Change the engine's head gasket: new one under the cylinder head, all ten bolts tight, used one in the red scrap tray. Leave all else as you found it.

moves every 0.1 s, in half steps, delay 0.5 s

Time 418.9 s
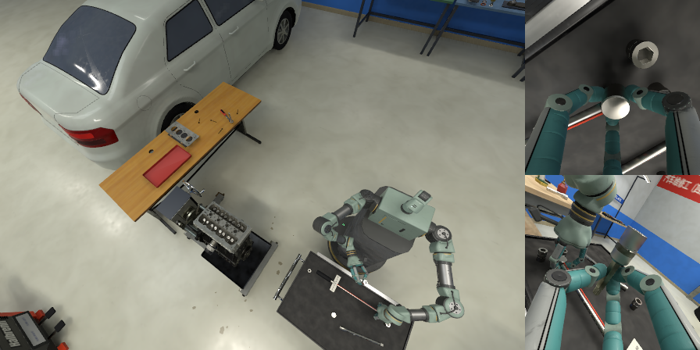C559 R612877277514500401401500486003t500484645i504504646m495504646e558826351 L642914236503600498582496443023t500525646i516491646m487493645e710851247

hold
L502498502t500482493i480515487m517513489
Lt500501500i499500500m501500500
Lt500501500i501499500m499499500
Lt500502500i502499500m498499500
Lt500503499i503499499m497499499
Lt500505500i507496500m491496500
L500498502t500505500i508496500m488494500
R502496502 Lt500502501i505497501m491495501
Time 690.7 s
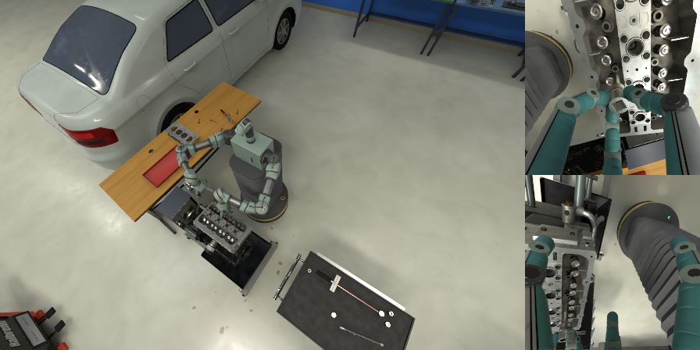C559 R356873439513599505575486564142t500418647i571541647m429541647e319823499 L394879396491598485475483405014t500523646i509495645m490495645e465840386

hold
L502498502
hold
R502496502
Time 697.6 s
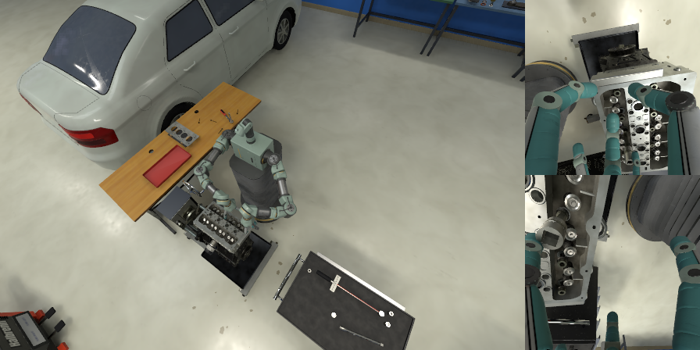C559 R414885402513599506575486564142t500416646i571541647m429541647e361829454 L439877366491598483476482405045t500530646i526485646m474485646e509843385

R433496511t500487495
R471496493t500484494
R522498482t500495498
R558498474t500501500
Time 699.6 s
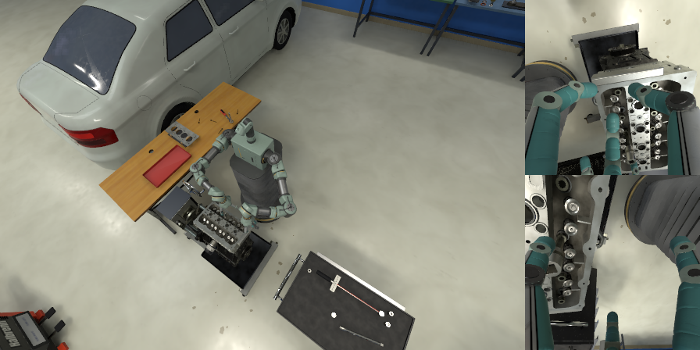C559 R402885408514599505575486564142t500416646i571541647m429541647e350829461 L438877366492598483476481405045t500530646i526485646m474485646e509843385

R472498525t500504502
R443496532t500499500
R439496535t500498499
R432496525t500492497
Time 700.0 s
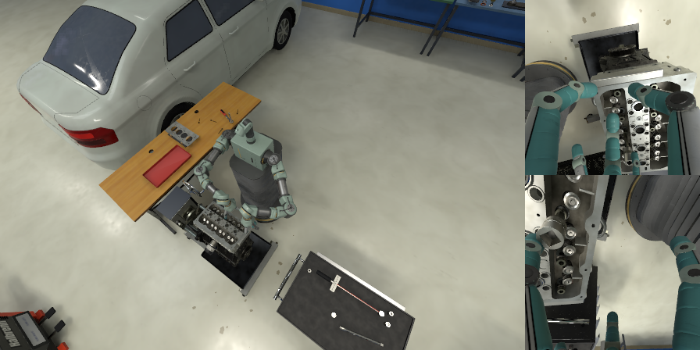C559 R414885403513599506575486564142t500416646i571541647m429541647e361829454 L439877366491598483476481405045t500530646i526485646m474485646e510843385

R427496514t500485495
R440496502t500479493
Rt500479492
Rt500497499
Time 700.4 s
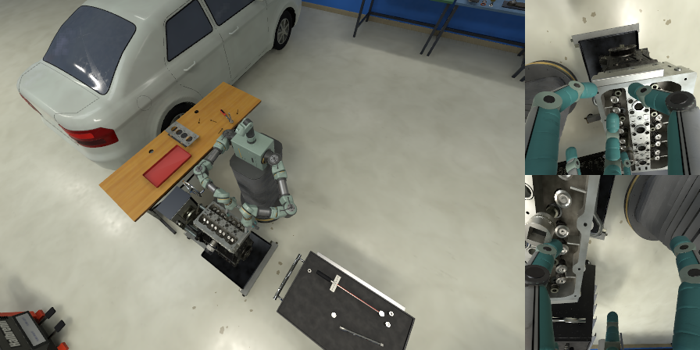C559 R410884407515599506574485566140t500431651i571541647m429541647e355829457 L440877366491598483476481405045t500530646i526485646m474485646e509843385

Rt500504502
hold
hold
hold
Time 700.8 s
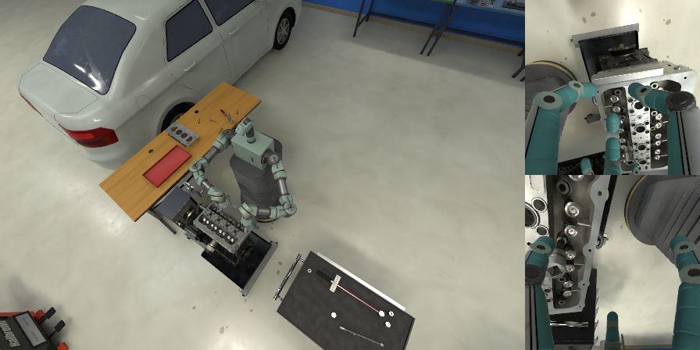C559 R400884409514599505575486564142t500414645i571541647m429541647e349829461 L438877366492598483475481405045t500530646i526485646m474485646e509843385

L494498505
R494498503 L494498505
R496498504 L495496507
hold
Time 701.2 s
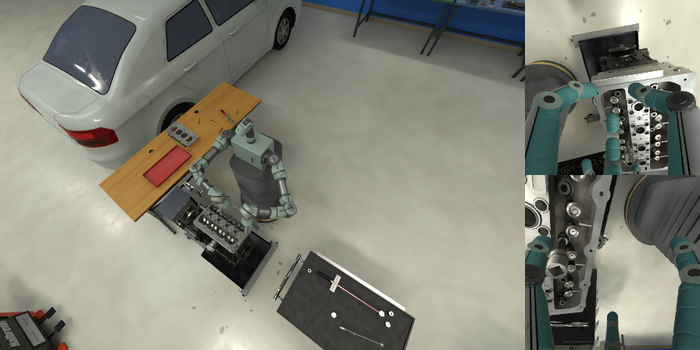C559 R401884409514599505575486564142t500417647i571541647m429541647e349829461 L439877366491598483476481405045t500530646i526485646m474485646e509843385

hold
hold
hold
R521498494
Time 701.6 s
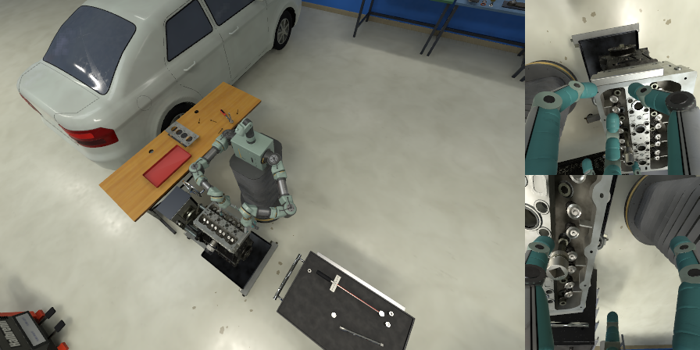C559 R400884409514599505575486564142t500418647i571541647m429541647e349829461 L439877366491598483476481405045t500530646i526485646m474485646e509843385

R545500485
R562498475
R562498473
R564498479t500504501
R564500493t500510504
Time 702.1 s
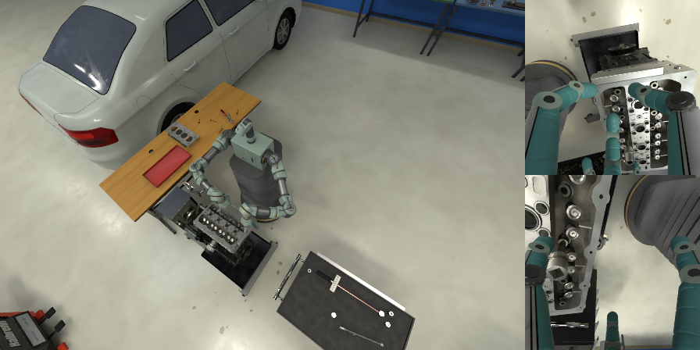C559 R400884409514599505575486564142t500418647i571541647m429541647e349829461 L438877366491598483476481405045t500530646i526485646m474485646e509843385

R526500513t500513506
R477496527t500508503e471514515
R443494534t500501500
R437496535t500498499
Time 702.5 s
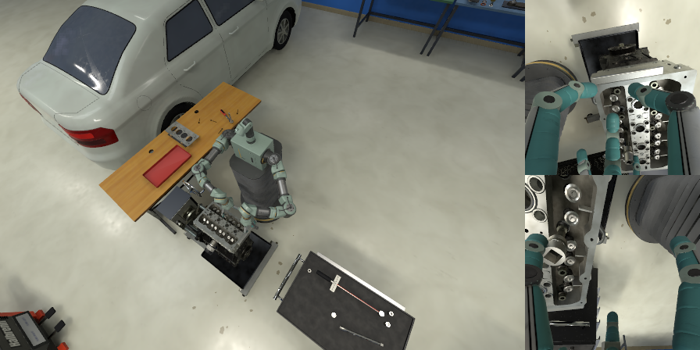C559 R407884405513599505576487563142t500410643i571541647m429541647e356828457 L438877366491598483476481405045t500530646i526485646m474485646e509843385

R434496525t500493498
R437496511t500487496
R477496492t500489496
R524498483t500498499
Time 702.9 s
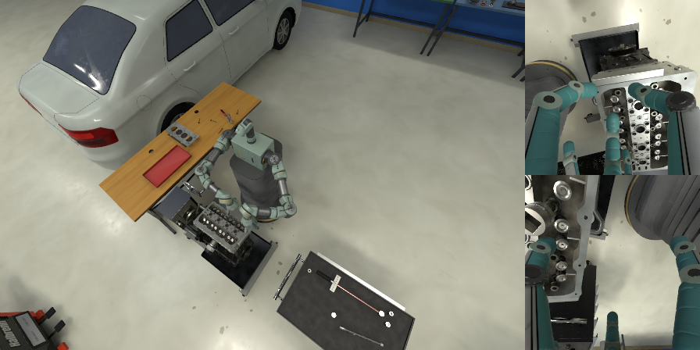C559 R413885405513599505575486564142t500420648i571541647m429541647e359829455 L439877366491598483476481405045t500530646i526485646m474485646e509843385

R556498474t500501500
R562498473t500502501
R560498480
R558500494t500508503
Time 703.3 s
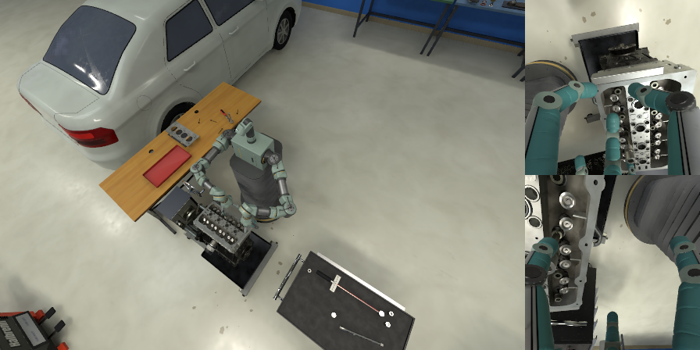C559 R402884409514599505575486564142t500417647i571541647m429541647e349830461 L438877367491598483476481405045t500530646i526485646m474485646e508843385

R521500512t500510504
R474498525
R445496532t500500501
R439496535t500498500
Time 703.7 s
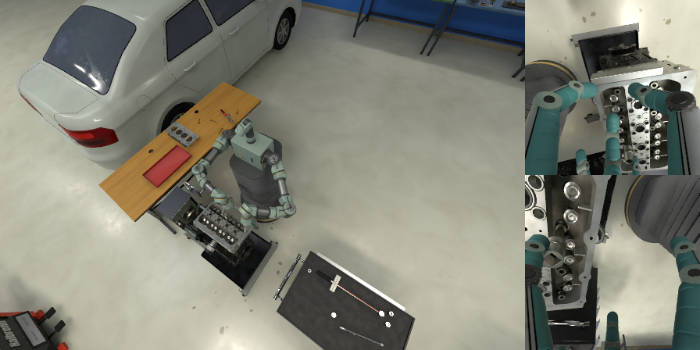C559 R407884405513599505576487563142t500411644i571541647m429541647e356829457 L438877366491598483476481405045t500530646i526485646m474485646e509843385

R432498527t500493498
R433496513t500487495
R467496491t500483493
R520498480t500494497
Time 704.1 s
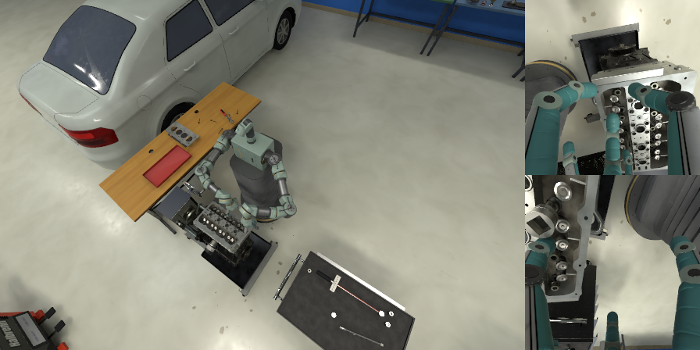C559 R413884405513599505575486564142t500420647i571541647m429541647e359829455 L439877366491598483476481405045t500530646i526485646m474485646e509843385

R556498474t500501500
R564496473
R564496481t500505502
R560500496t500510505
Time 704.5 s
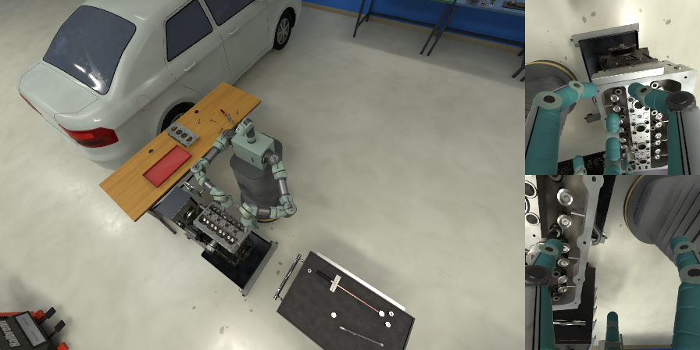C559 R403884409514599505575486565142t500421648i571541647m429541647e350830461 L439876367491598483476481405045t500530646i526485646m474485646e508843385

R524500514t500513506
R475498527t500509504
R445494532t500501500
R439496535t500497499
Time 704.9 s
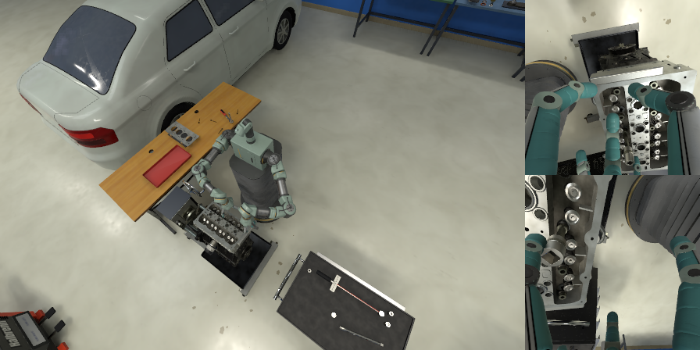C559 R407884405513599505576486564142t500409643i571541647m429541647e356829457 L438877366491598483476481405045t500530646i526485646m474485646e509843385

R432496525t500490496
R431496511t500483494
R467498491t500479493
R520498480t500489496
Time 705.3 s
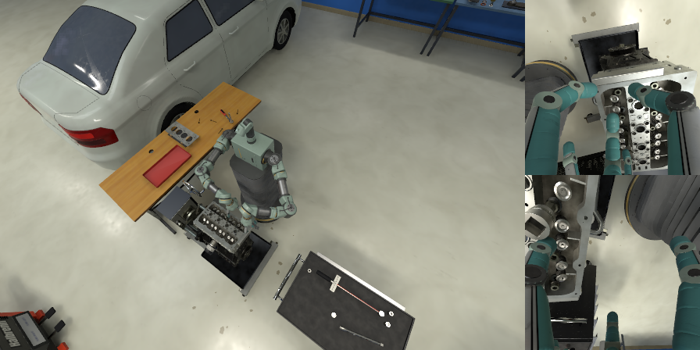C559 R413884405513599505575486564142t500421648i571541647m429541647e359829455 L439877366491598483476481405045t500530646i526485646m474485646e509843385

R556498474t500501500
R564496473
R562498481t500506503
R558502496t500510505
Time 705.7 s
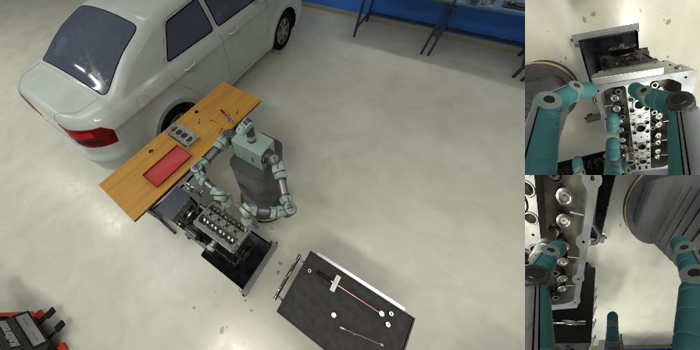C559 R402884409514599505575486565142t500419647i571541647m429541647e349829461 L438876367491598483476481405045t500530646i526485646m474485646e508843385

R517502512t500510505
R472498523t500502501
R443494530t500499499
R439494535
